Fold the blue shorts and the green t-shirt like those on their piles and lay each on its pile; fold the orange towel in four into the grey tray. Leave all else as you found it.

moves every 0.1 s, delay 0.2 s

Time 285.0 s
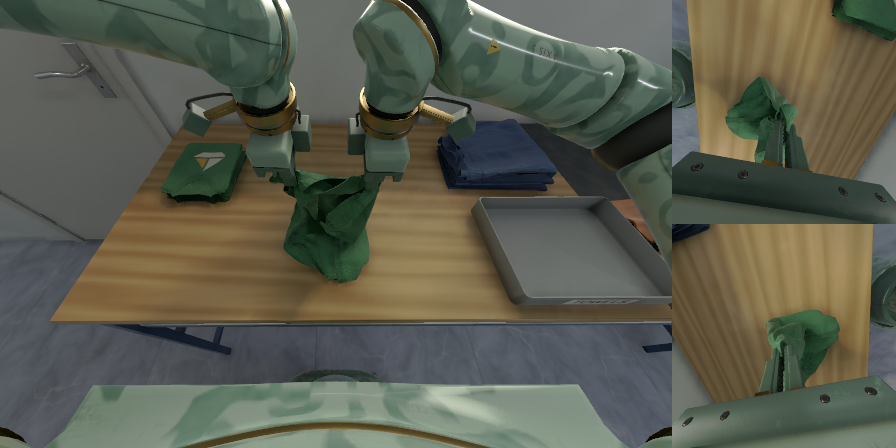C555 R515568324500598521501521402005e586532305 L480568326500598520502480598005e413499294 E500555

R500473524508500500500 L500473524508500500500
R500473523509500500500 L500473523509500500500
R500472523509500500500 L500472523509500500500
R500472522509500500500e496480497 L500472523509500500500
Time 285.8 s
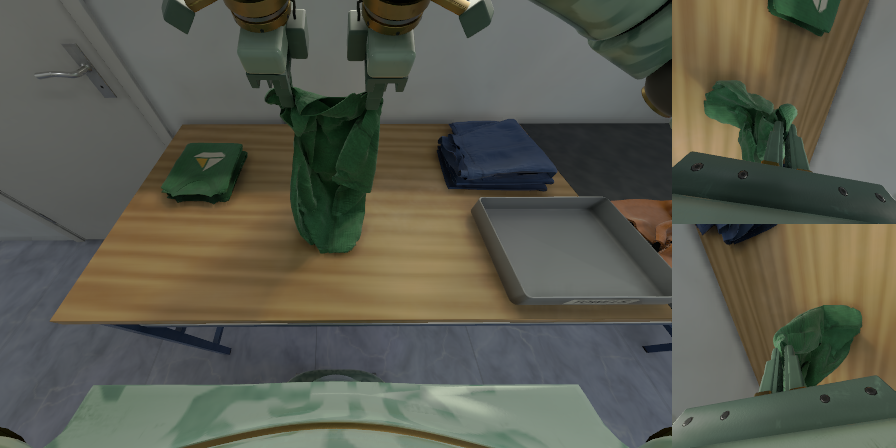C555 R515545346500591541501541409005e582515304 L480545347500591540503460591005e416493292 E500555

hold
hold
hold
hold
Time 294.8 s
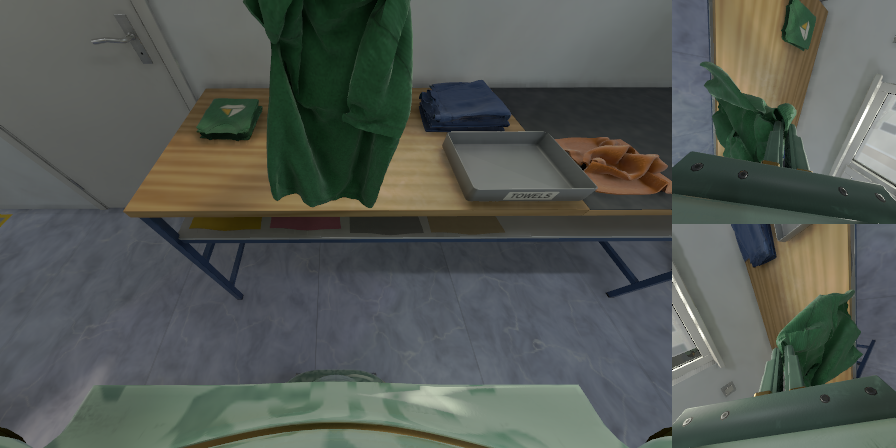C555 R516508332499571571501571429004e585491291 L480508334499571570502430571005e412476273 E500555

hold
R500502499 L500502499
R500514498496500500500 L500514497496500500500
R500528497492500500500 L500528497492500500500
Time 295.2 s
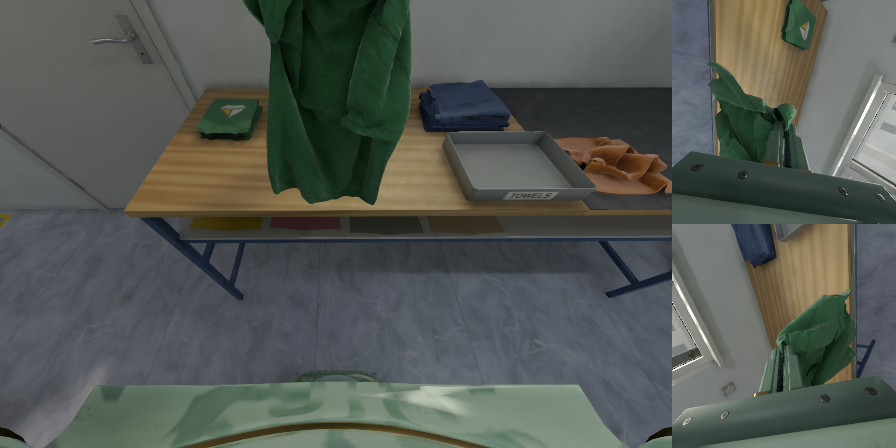C555 R516508332499571571501571429004e585491291 L480508334499571571502430571005e412476273 E500555

R500536498490500500500 L500536498490500500500
R500537497490500500500 L500536498490500500500
R501536496490500500500 L500536496490500500500
R501535496490500499500 L500535495490500500500
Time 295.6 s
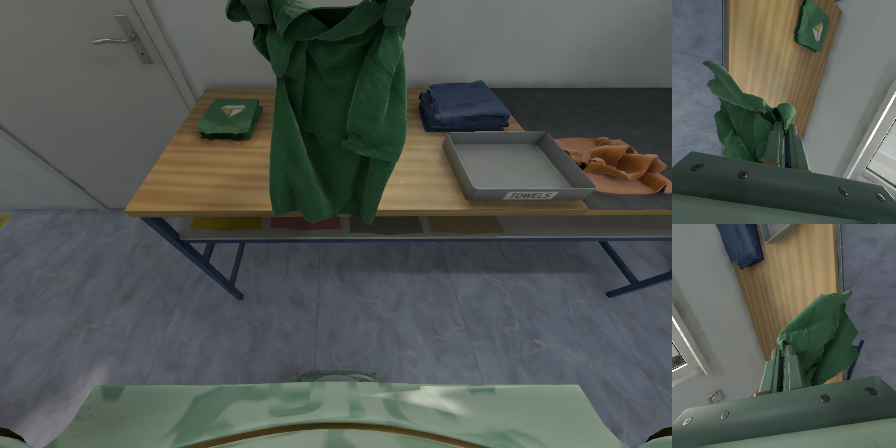C555 R516518331499577564501564423004e586496294 L480518333499577564502436577005e411479276 E500555

R500535497490500499500 L500535496490500500500
R500536497490500500500 L500536497490500500500
R500539499490500500500 L500539500490500500500
R500541502490500500500 L500541502490500500500
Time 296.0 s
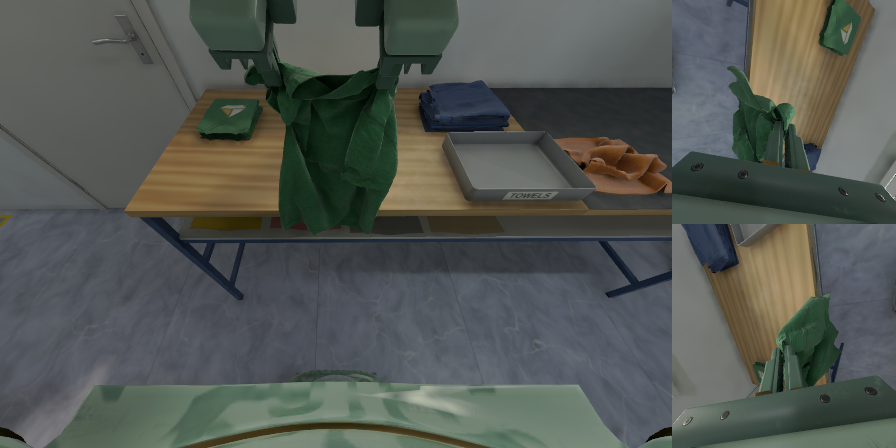C555 R516533330500585552501552415004e586504299 L480533331499586552502448586005e411484282 E500555

R500543504490500500500 L500543504491500500500
R500543504491500500500 L500543504491500500500
R500543504491500500500 L500543504491500500500
R500542504491500500500 L500542504491500500500
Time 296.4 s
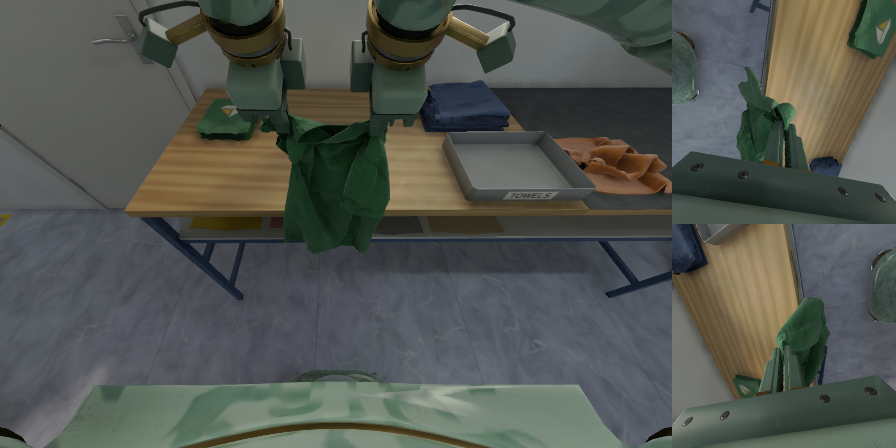C555 R516551331500592539501539408004e586516303 L480551332499592539502461592005e412492289 E500555

R500542504491500500500 L500542504491500499500
R500541505491500501500 L500542505491500499500
R499538511492500500500 L500538511492500500500
R500534519494500500500 L500533519494500500500
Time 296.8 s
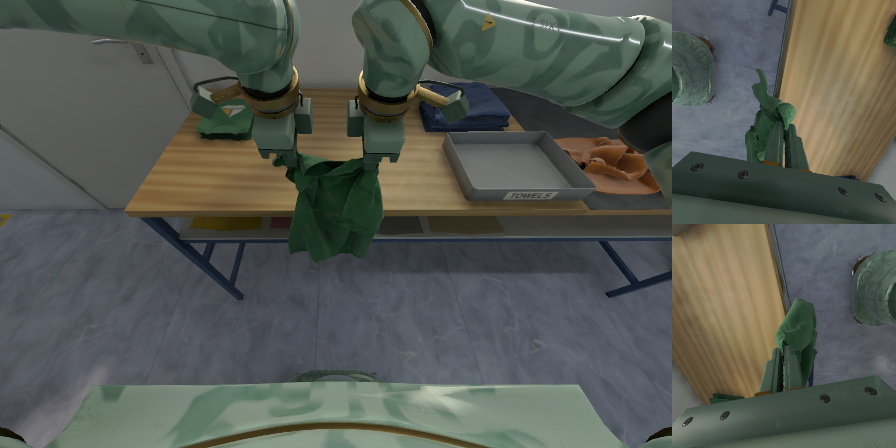C555 R516570333500597526501526403004e586528305 L480570334499597526502474597005e413503296 E500555

R500532523495500500500 L500532523495500500500
R500532524495500500500 L500532523495500500500
R499531524495500500500 L500532523495500499500
R499529522496500501500 L500529522496500499500
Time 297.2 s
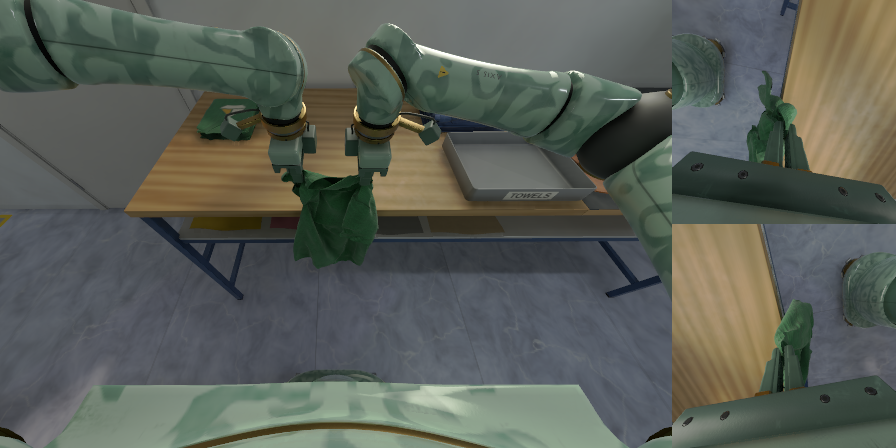C555 R516586340500599515501515401004e583537306 L480586341499599515502485599005e417515302 E500555

R499518513498500501500 L500518514498500500500
hold
hold
R500498499
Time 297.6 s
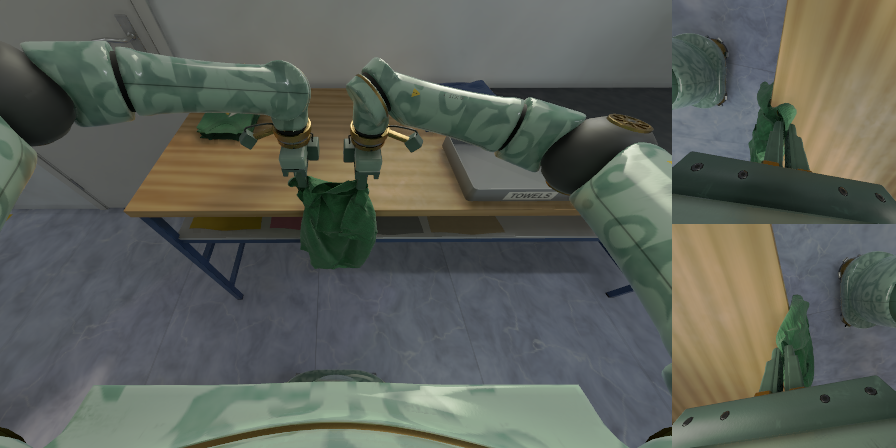C555 R515598348500600508501508400004e579544306 L480598349500600508502492600005e422525305 E500555

hold
hold
R500499500 L500499500
L500498500
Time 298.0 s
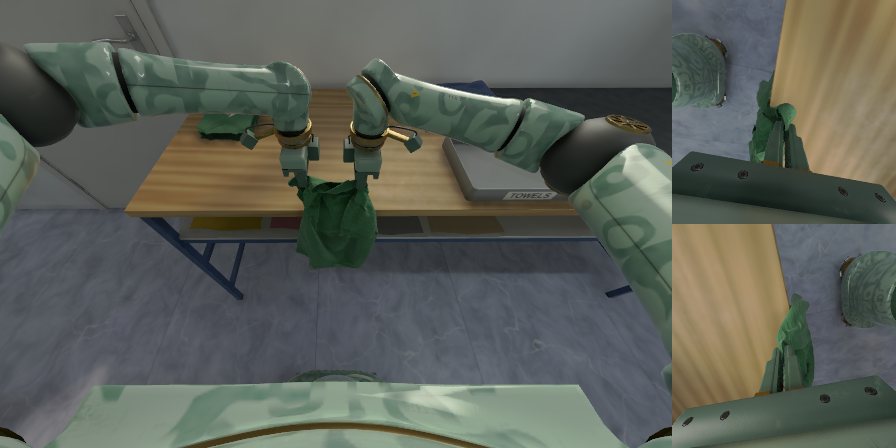C555 R515598348500600509501509400004e579544307 L480598350500600509502491600005e422525305 E500555

R500499500 L500499500
hold
hold
hold
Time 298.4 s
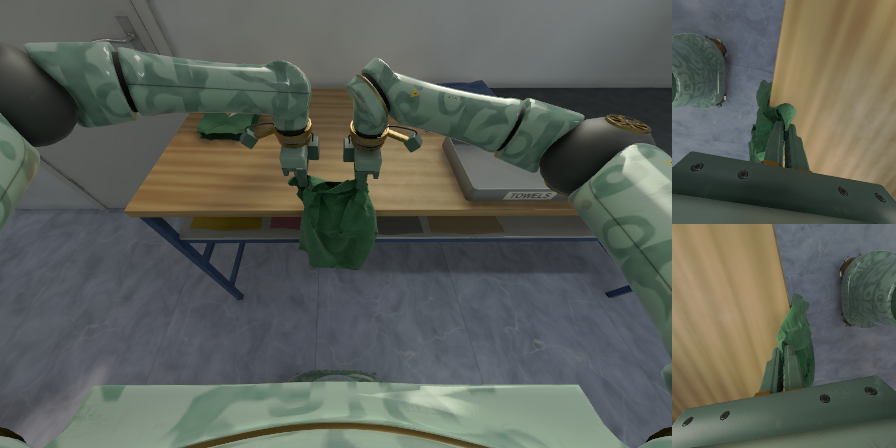C555 R515598348500600509501509400004e578544307 L480598350500600509502491600005e422525305 E500555

hold
hold
hold
hold
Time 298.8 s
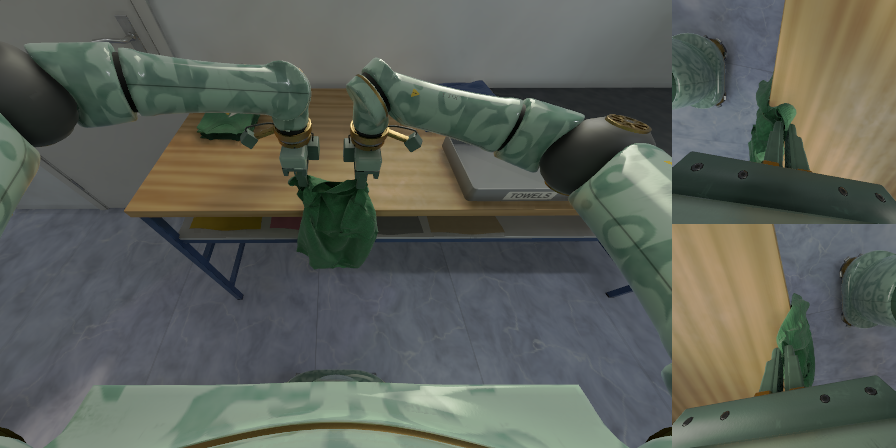C555 R515598348500600509501509400004e578544307 L480598350500600509502491600005e422525305 E500555

B501500500
B503500500
B504500500
B506500500
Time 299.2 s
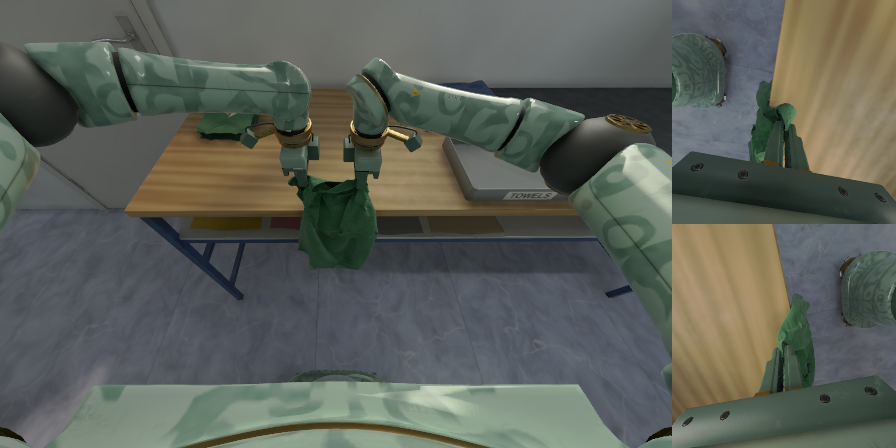C555 R515598348500600509501509400004e578544307 L480598350500600509502491600005e422525305 E500555

B508500500
B509500500
B511500500
B512500501
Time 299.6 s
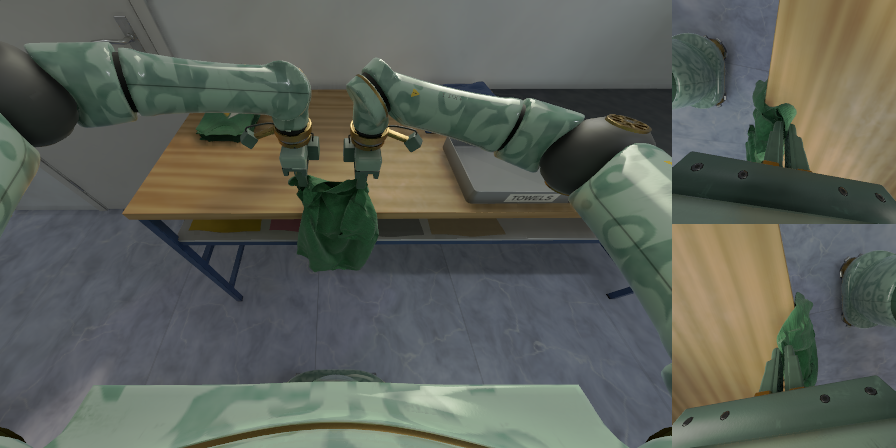C555 R515598348500600509501509400004e578544307 L480598350500600509502491600005e422525306 E500555

B514500501
B515500500
B516500500
B517500500
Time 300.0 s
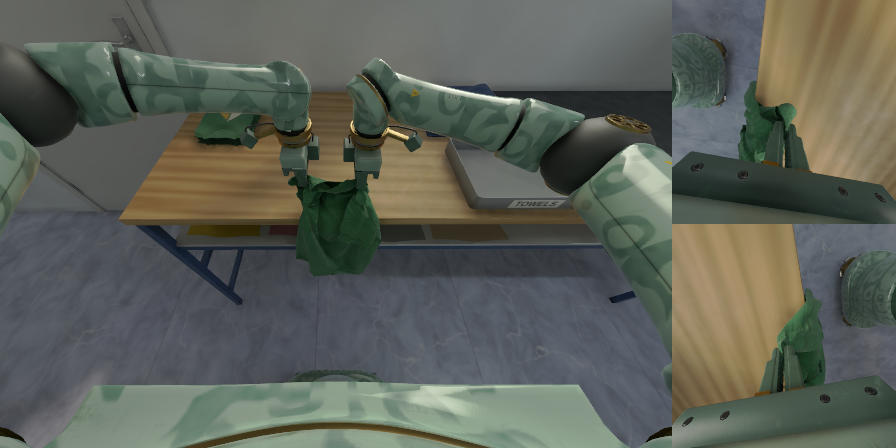C555 R515598348500600509501509400004e578544307 L480598350500600509502491600005e422525305 E500555

B518500501
B520500501
B521500501
B521500500
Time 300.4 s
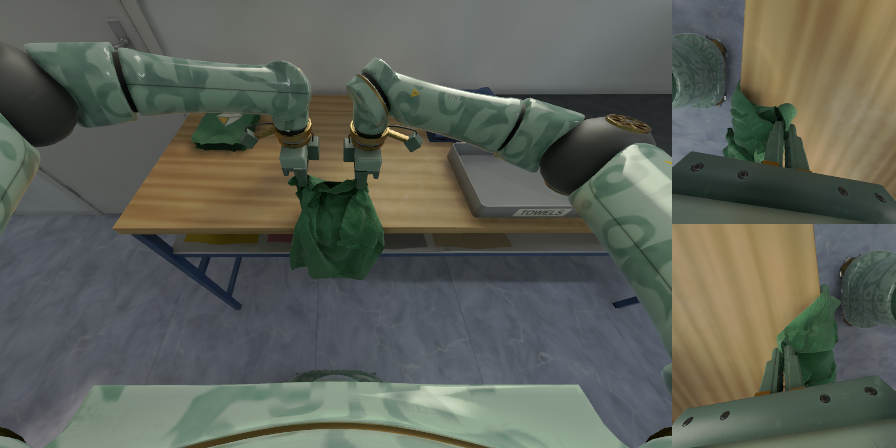C555 R515598348500600509501509400004e578544307 L480598350500600509502491600005e422525305 E500555

B522501500
B522501500
B523500501
B523500501
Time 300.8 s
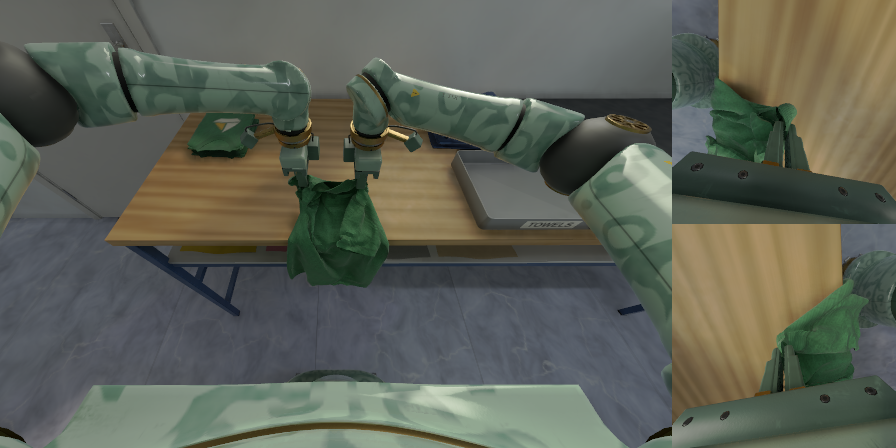C555 R515598348499600509501509400004e578544307 L480598350500600509502491600005e422525305 E500555

B524500500
B524500500
B524500501
B523500501
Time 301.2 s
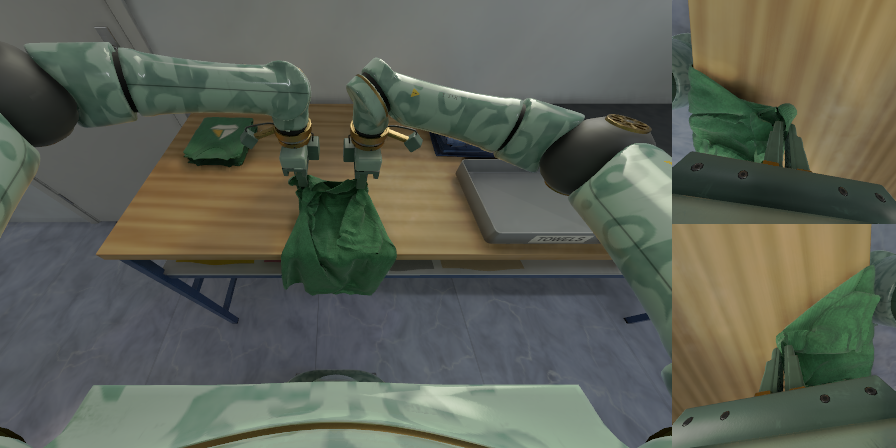C555 R515598348500600509501509400004e578544307 L480598350500600509502491600005e422525305 E500555

B523500500
B523500500
B522500501
B522500501
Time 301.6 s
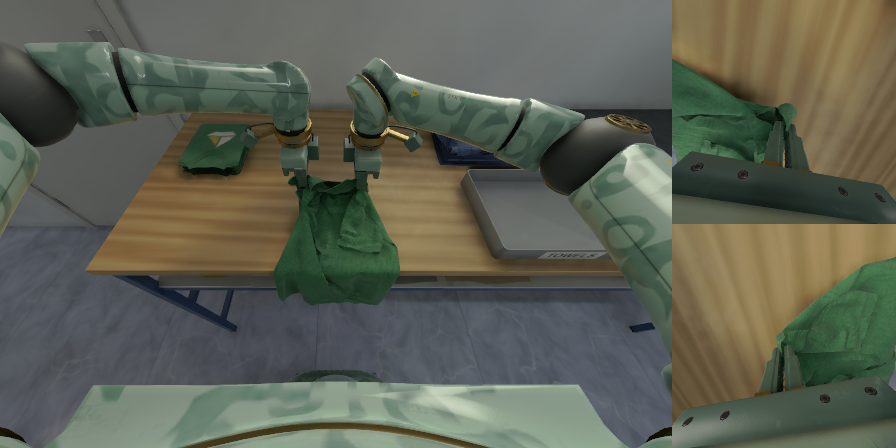C555 R515598348500600509501509400004e578544307 L480598350500600509502491600005e422525305 E500555

B521500501
B520500500
B519500500
B518500500
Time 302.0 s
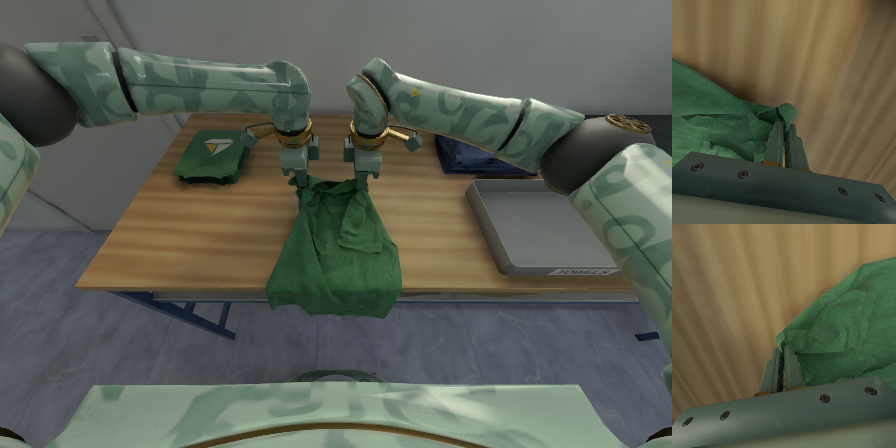C555 R515598348500600509501509400004e578544307 L480598350500600509502491600005e422525305 E500555

B517500501
B516500501
B515500500
B513500500
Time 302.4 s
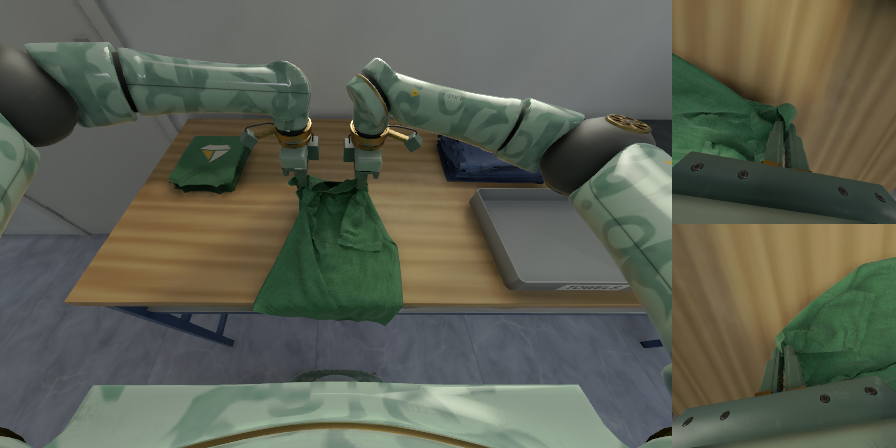C555 R515598348500600509501509400004e578544307 L480598350500600509502491600005e422525305 E500555

B512501500
B510501500
B509500500
B507500501
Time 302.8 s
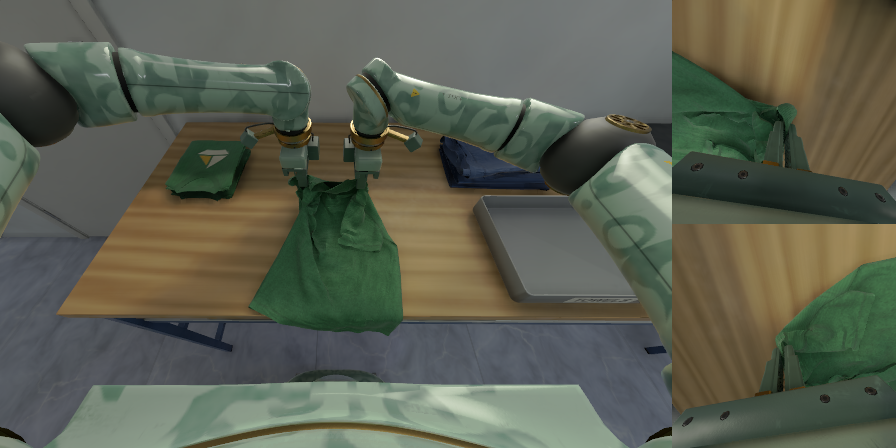C555 R515598348499600509501509400004e578544307 L480598350500600509502491600005e422525305 E500555

B506500500
B504500500
hold
hold
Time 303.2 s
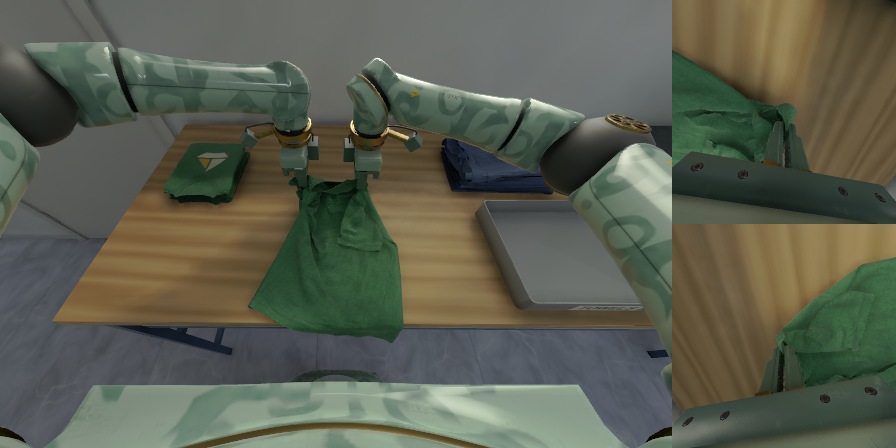C555 R515598348499600509501509400004e578544307 L480598350500600509502491600005e422525305 E500555

hold
hold
R500504508501500500500 L500504509501500500500
R500509517502501500500 L500509517502500500500
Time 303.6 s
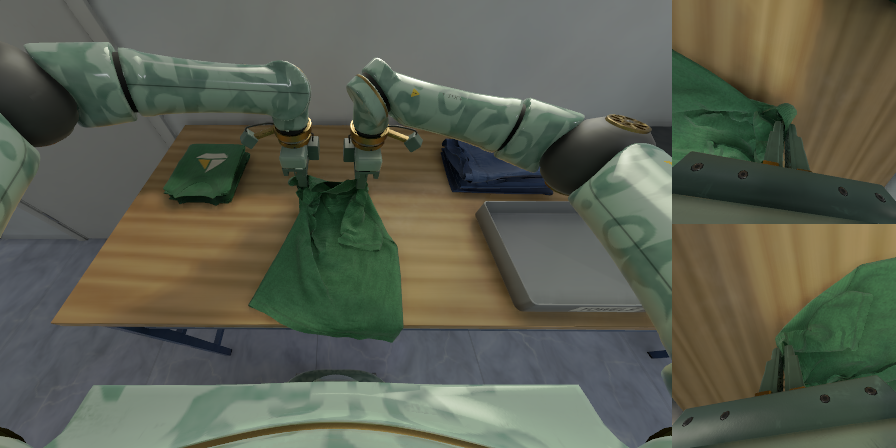C555 R515598348500600509501509400004e578544307 L480598350500600509502491600005e422525305 E500555

R500511521502501500500 L500512521502500500500
R500511521503500500500 L500511522502501500500
R500510520503500500500 L500510521503501500500
R500510521503501500500 L500511520503500500500
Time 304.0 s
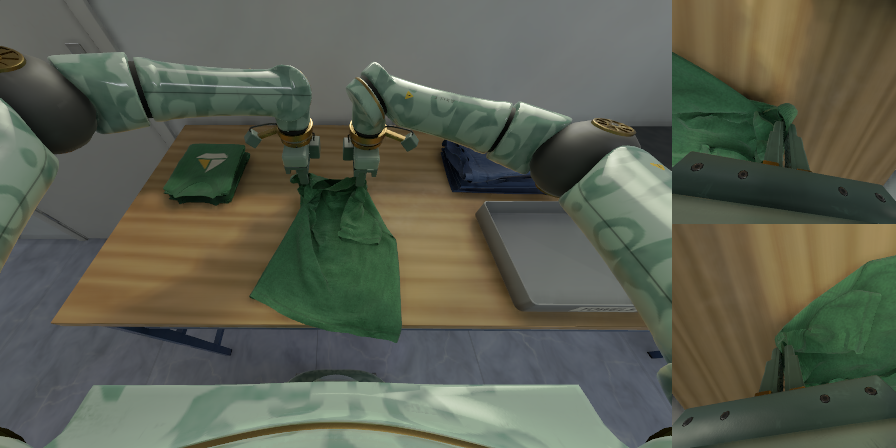C555 R515601354500599511501511401004e576545307 L480601356500599511502489599005e425528306 E500555

R500510522503501500500 L500511522503500499500
R500511522503500500500 L500511523503500499500
R500510523504500500500 L501510523504500500500
R500510524504500500500 L501510523504500500500
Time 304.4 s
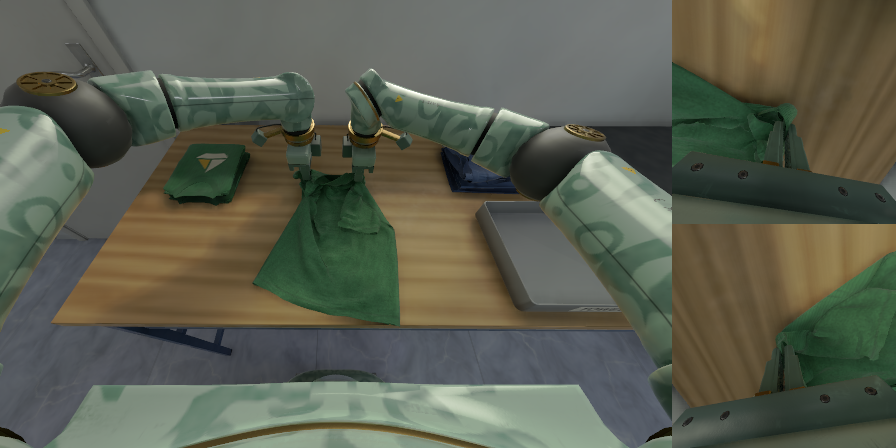C555 R515606363500599514500514401004e570547308 L480606365500599514503486599005e430534308 E500555

R500510523504500500500 L501511523504500500500
R499510521504500500500 L500510522504500500500
R499506513 L500506513
R500501505
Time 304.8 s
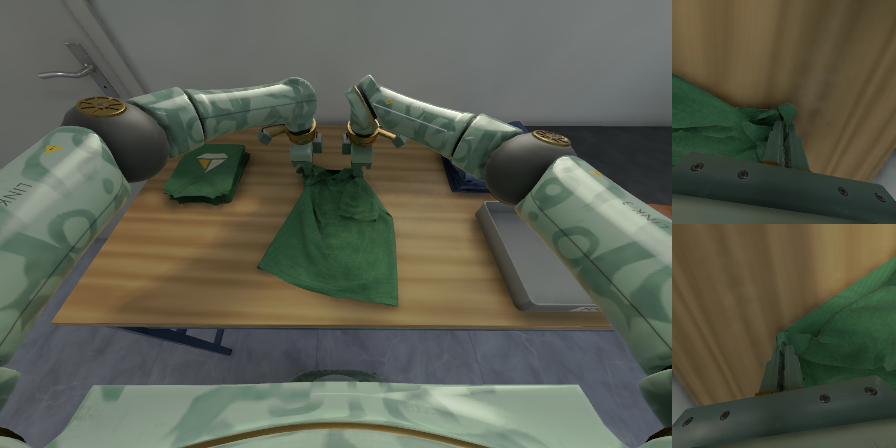C555 R515611373500598519500519402004e562549308 L480611375500598518504482598005e438540308 E500555

hold
hold
hold
hold
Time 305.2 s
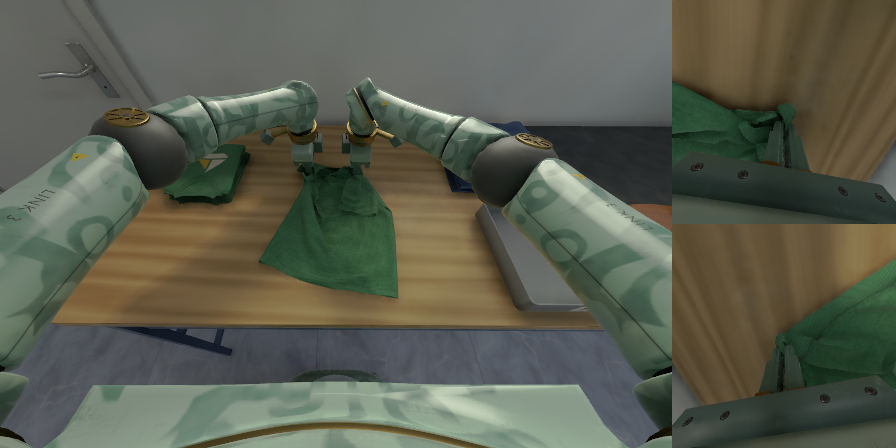C555 R515612377500598521500521402004e559550308 L480612379500598521504479598005e441543308 E500555

L500499502501500500510
L500499505502500500522
L500500506
L500500505501500500513
L500499505502500500500
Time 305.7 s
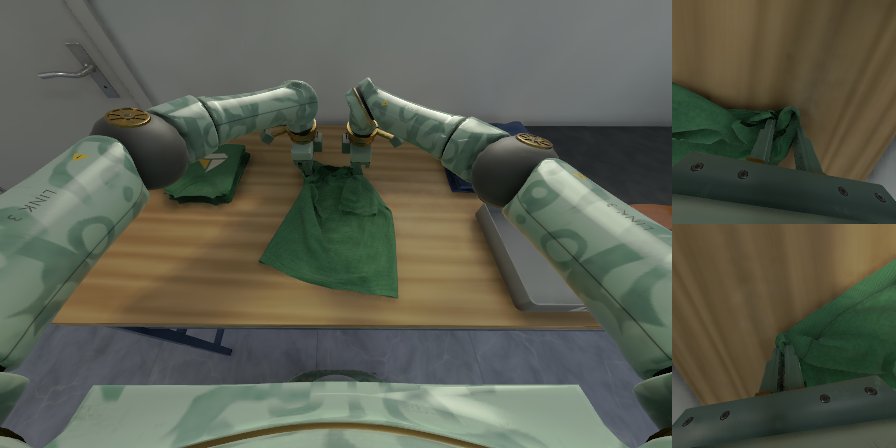C555 R515612377500598521500521402004e559550308 L480612380500598522504478597027e442543308 E500555

L500496505502500500505
L499479503503500500500
L498462500504499500503e482473502
L495464493502494499500e480472502
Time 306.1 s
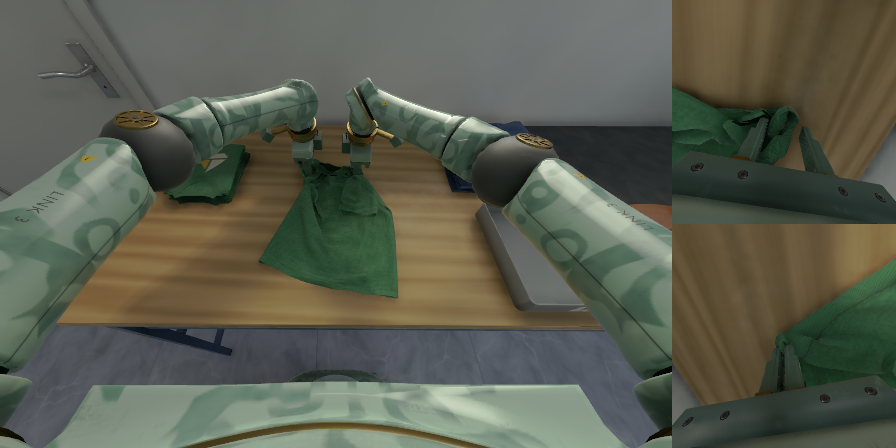C555 R515612377500598521500521402004e559550308 L480611382500597524504476597044e444543308 E500555

L495478487498488497503
L494486485497485497500
L494487484497485497503
L494487484497486497500
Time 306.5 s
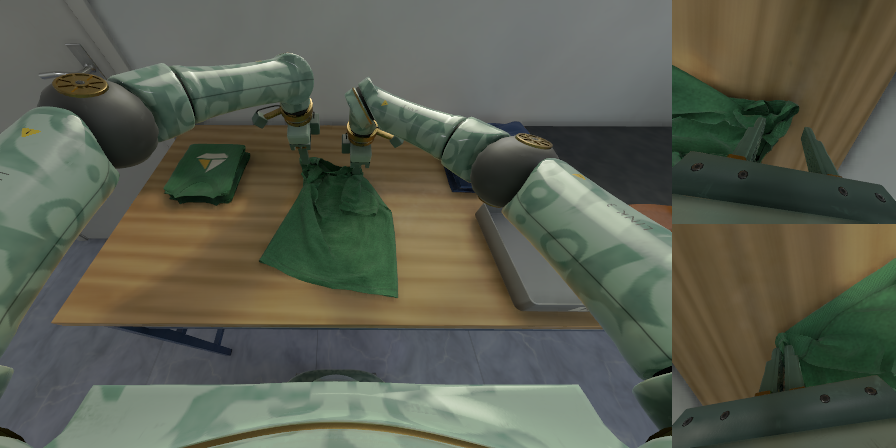C555 R515612377500598521500521402004e559550308 L479599380500596526495474596050e436533308 E500555

L494487484496486497503
L494487484496486497500
L494486484497485496503
L494486484497485496500
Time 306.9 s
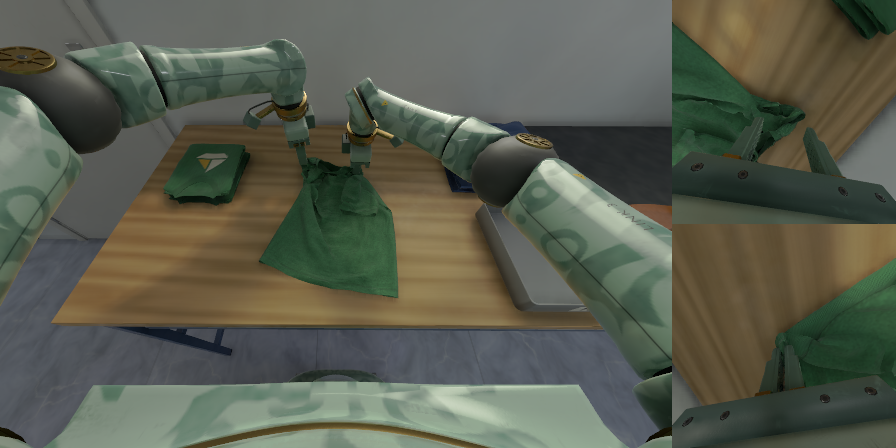C555 R515612377500598521500521402004e559550308 L476594373499597522473478594056e430528307 E500555

L495487485497487497500
L497492491498492498500
hold
L500500499
